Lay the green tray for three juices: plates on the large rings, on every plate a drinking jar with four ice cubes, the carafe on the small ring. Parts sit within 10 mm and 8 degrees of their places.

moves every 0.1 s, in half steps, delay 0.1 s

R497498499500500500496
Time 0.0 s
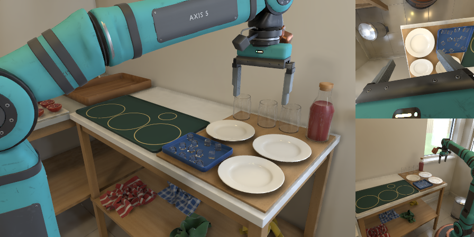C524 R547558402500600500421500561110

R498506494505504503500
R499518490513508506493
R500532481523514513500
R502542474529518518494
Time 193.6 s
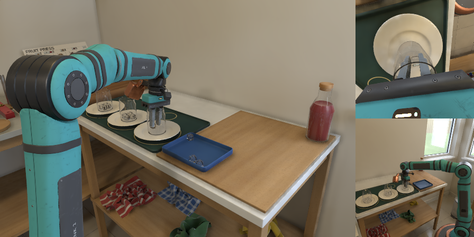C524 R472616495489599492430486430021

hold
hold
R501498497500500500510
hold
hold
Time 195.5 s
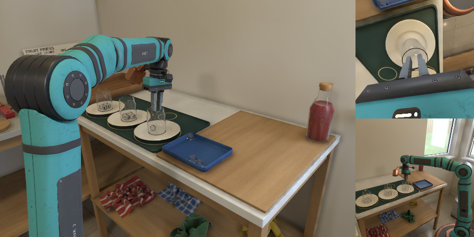C524 R476597495489599492428487431016

R604502426496536482500
R611524421496540480515
R613540421494540481500
R608548424494538481500
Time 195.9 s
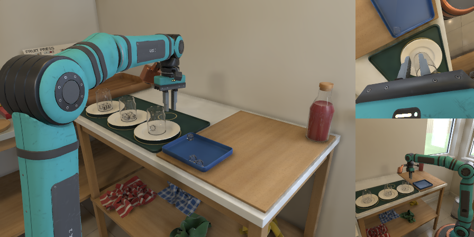C524 R491597484496600491416492446031

R592554434494532483500
R571558447497524484500
R548552465499516490500
R527542479
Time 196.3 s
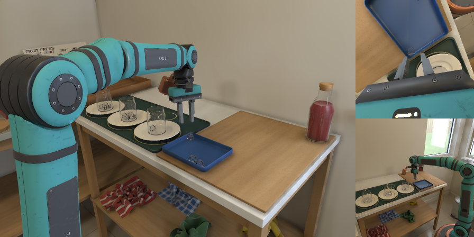C524 R505605474503599489408498462031

R513526489499504496500
R504516494
hold
R499502498500500500500
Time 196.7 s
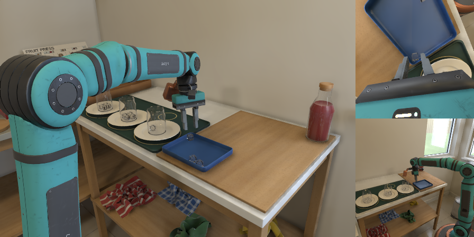C524 R508610472505599488407500464031

hold
R499498498
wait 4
R497498499
hold
hold
R500496487502510499500
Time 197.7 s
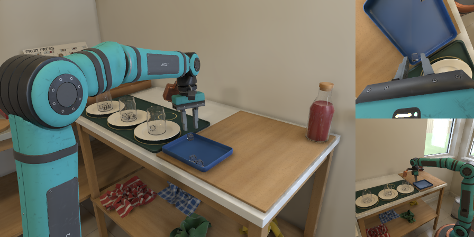C524 R507610472505599488407500464031

R504494473504522499500
R506490460508534497500
R506488449509542497500
R507486445511548496500
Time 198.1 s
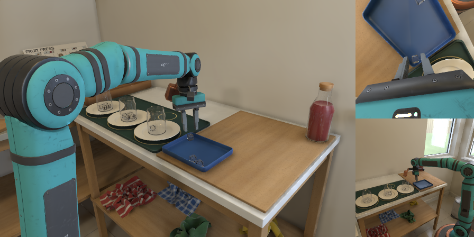C524 R508610470504599489404501473031

R508488442509550497494
R510488442509550497500
R510488442509550497500
R510488442511550496503
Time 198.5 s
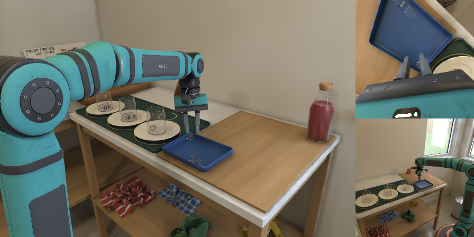C524 R509608461503600494400503499025

R508488442511550496500
R508488442509550497497
R508488442509550497500
R509488444509550497500
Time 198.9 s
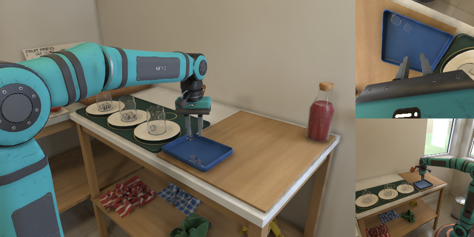C524 R511607452504600499404504527027

R508488442509550497500
R508488442509550497500
R510488442509550497500
R510488442511550496500
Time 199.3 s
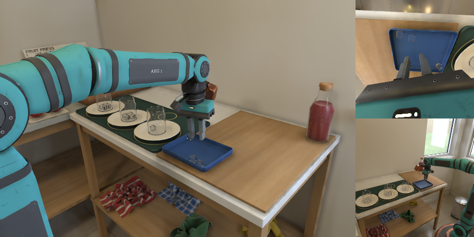C524 R512605443505600502415503552025

R511492444509550497500
R508504447509546497500
R508516453507540496500
R506528466505530496500
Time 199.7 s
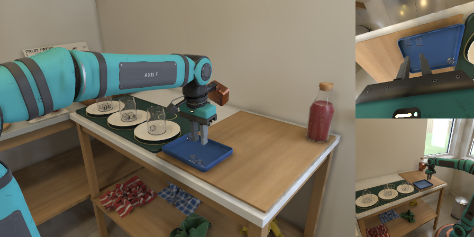C524 R514604435508599506432501573025

R503532478
R501526489502510499500
R500518494
hold
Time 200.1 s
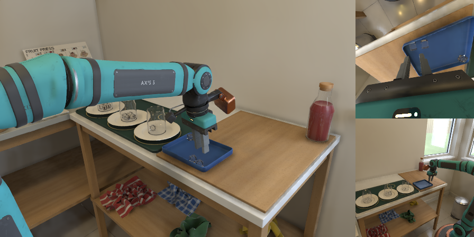C524 R515609431510599507443500582025

hold
hold
hold
R497518499500498500500
R499538498
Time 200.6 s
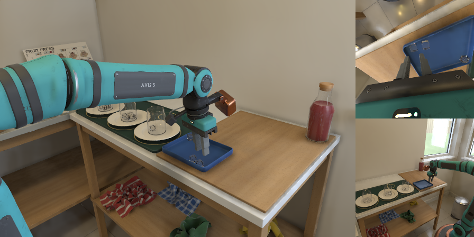C524 R515610430510599507443500582025

R499548498
R500542500
R498528501
R497516499
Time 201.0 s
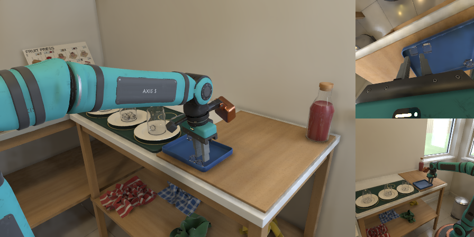C524 R515617430510599507443500582025

hold
R499502498
hold
R499498498500500500493
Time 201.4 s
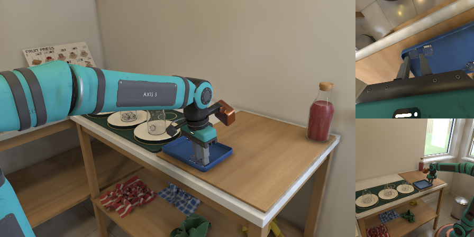C524 R515619430510599507443500582025

hold
hold
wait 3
R496470506
R489444516497498499500
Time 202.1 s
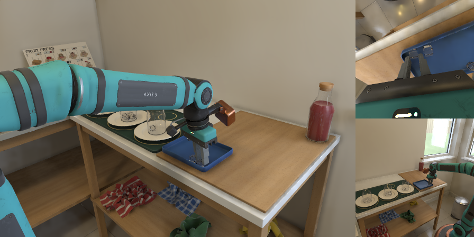C524 R515619430510599507443500582021

R471426545496496499500
R450426573494494500500
R436434599492492501500
R428440612490492501500
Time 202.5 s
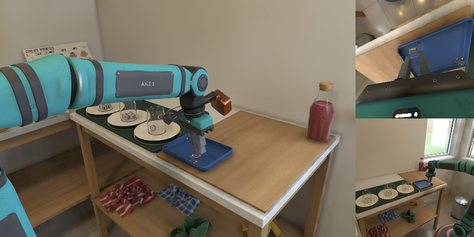C524 R512610436511599506441502581021

R425444617490492501500
R425446617490492501500
R425446617490492501500
R423446618490492501500
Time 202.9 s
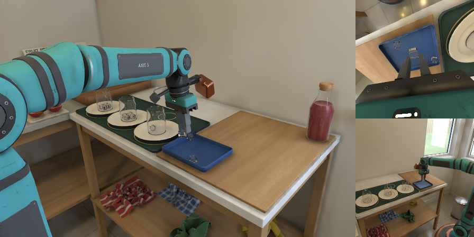C524 R501601454510599500438506578021

R423450618491492503500
R423454618491492503500
R424460620490492501500
R424468620490492501500
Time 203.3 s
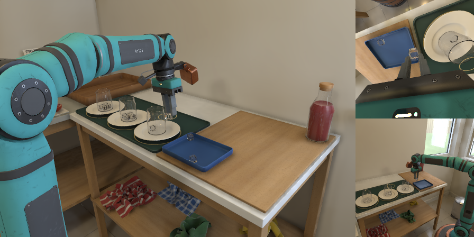C524 R489593473510599495434510575021

R428480612492492501500
R436494599492492503500
R450506573494494502500
R468514549
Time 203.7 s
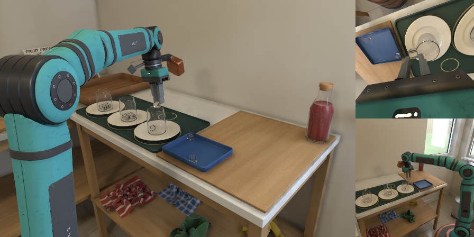C524 R477590491510599490431514571021

R483514525
R492510509
hold
hold
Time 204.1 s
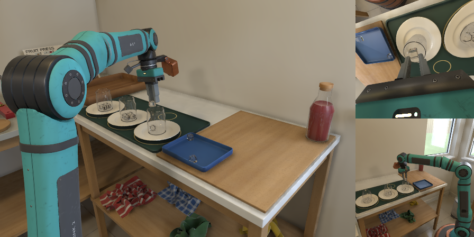C524 R473592498510599489430515570021

hold
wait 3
R503496497
hold
hold
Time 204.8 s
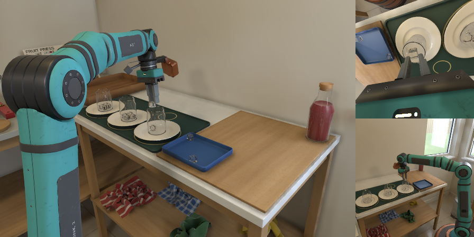C524 R473592498509599489430515570021

hold
hold
R502516493
R505536490
R506556485
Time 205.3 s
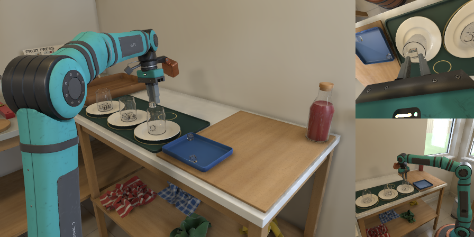C524 R474593497509599489430515570021

R505566484
R504568486
R503568489
R503562491
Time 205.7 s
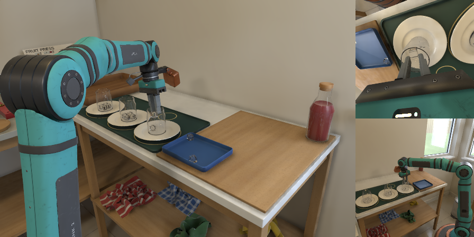C524 R474604496509599489430515570021

R504556492
R502548493503500503500
R501538496506500504500
R499522498509500508500
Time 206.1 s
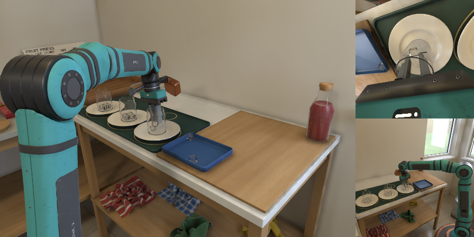C524 R475613495509599489430514570021

R498510501509500508500
R499502498503500501500
R504498494494500494500
hold
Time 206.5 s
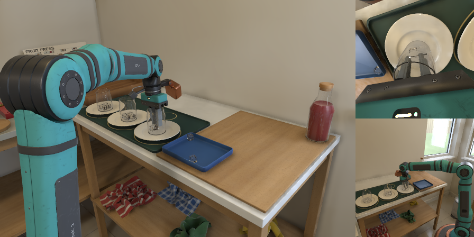C524 R475616495506600492429510570021

R504496494494500494500
hold
hold
hold
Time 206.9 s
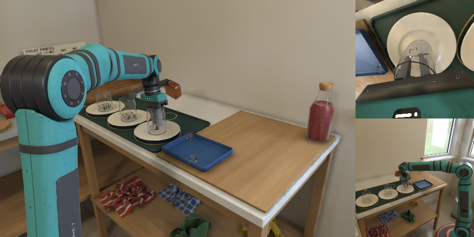C524 R475615494510599489430515570021

R499498498500500500510
hold
hold
R501498497500500500496
hold
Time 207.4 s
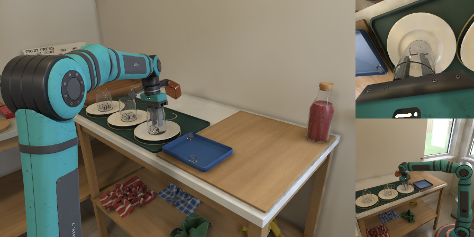C524 R475615495509599489430515570027

hold
hold
hold
R497474499
R494448502500500500494
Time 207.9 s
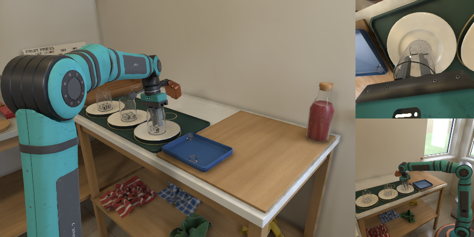C524 R475616494510599489430515570022

R493418504
R494400502
R508396485502502499500
R522404459504504501500
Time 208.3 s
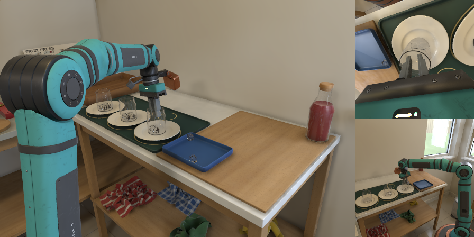C524 R474604495510599489430515570016

R545434426508508499500
R560466400510510499500
R572494386510512499500
R574508379512514498508
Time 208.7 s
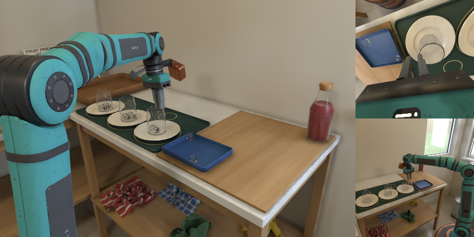C524 R481594485509599492433512573016

R576516378512514498500
R574520379512514498500
R574522379512512498500
R574524379512512498507
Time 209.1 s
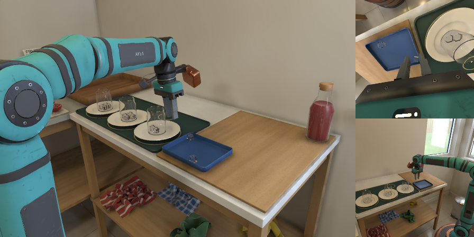C524 R493597466509600498439507579024

R574528379512512498500
R571532382512512498500
R563540397509512497500
R550546416508510497500
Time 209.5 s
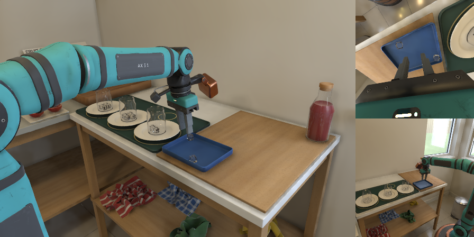C524 R504602447510599504444502583031

R534546443
R520540466
R509528482
R502516493
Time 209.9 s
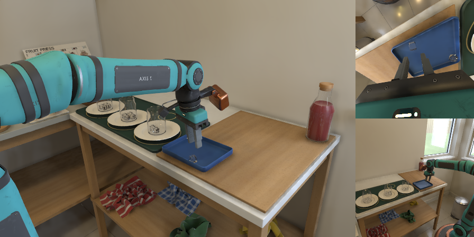C524 R510609438511599507447500585031

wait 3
R499498498
hold
hold
R497498499
hold
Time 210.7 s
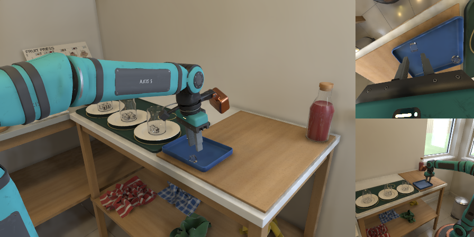C524 R510610438511599506447500585031

hold
R498518501
R500538500502498499500
R500548500
R499544498
R499528498500498500500
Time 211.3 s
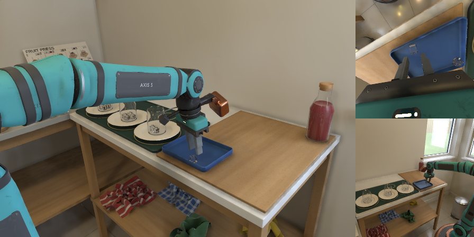C524 R510615438511599507446500584031

R497518499
hold
hold
hold
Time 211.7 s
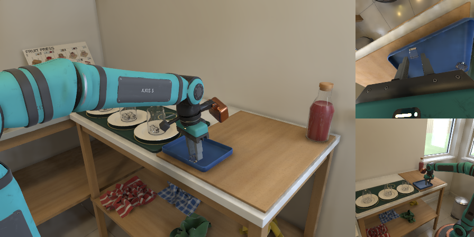C524 R510619438511599507446500584031

R499498498500500500487
hold
hold
hold
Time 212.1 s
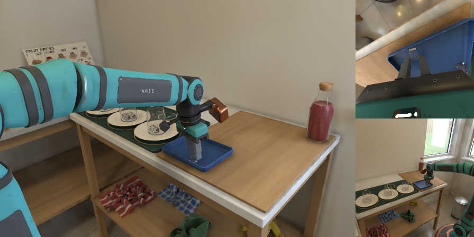C524 R510619438511599507446500584021

hold
R499498498500500500497
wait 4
R497468503500496500500
R493444511499492498500
R481434525499478498500
R471444539497464497500
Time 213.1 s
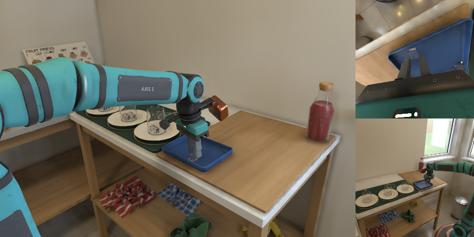C524 R510616438511599507444500583021

R463460552495454497500
R460468557494450496500
R459474560494448496500
R458474558496448495500
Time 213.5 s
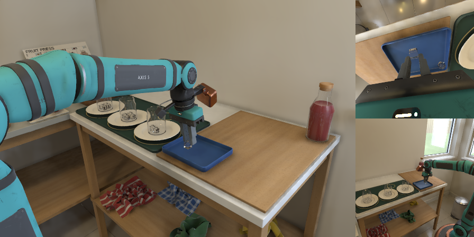C524 R505609446511599507428504569021

R458474558495448497500
R458474558495448497500
R461474559495446497500
R460476557494448496500
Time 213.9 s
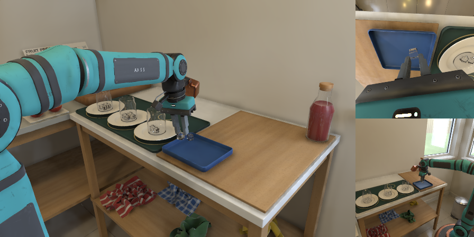C524 R499605455512599507412507546021

R458474558496448495500
R458474558494448496500
R458474558495448497500
R460476557495448497500
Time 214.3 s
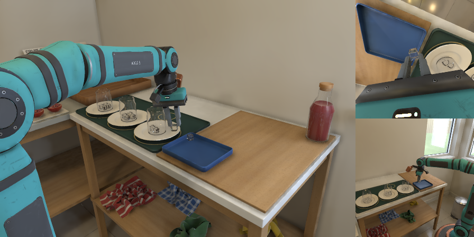C524 R492601464512599507402511519021

R460474557495448497500
R460476557496446495500
R461474559494446496500
R458474558494448496500
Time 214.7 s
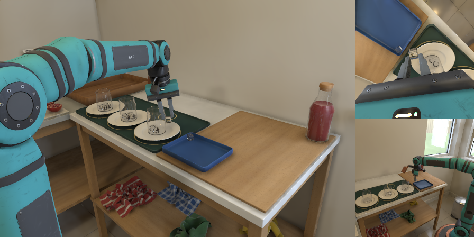C524 R486598474512599507401513489021

R458474558495448497500
R458476558495448497500
R460474557497448497500
R460476557496448495500
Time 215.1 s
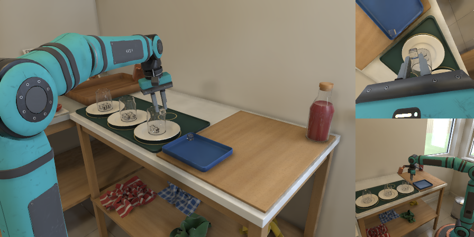C524 R480594484512599508409514461021

R463480554496452495500
R467484547495456497500
R476496535495468497500
R483504525497476499500
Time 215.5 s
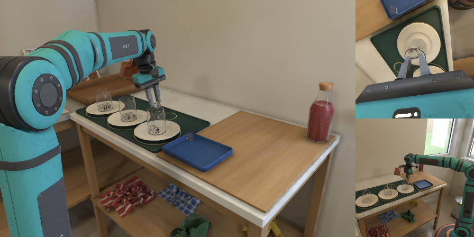C524 R474591493513599509423515438021

R489508512
R495506504
hold
R499502498
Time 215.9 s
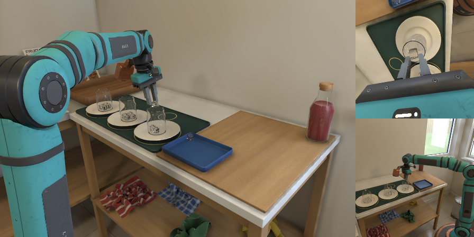C524 R472592496512599509430515430021

hold
hold
R501498497
hold
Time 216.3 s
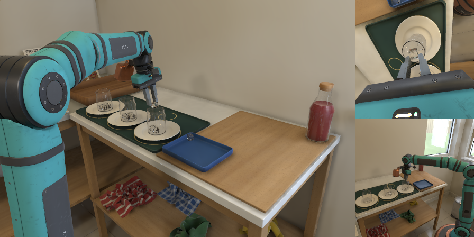C524 R472593496512599509430515430021

hold
R501496497
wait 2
R506516498
R511536501
R515556501
R517564501
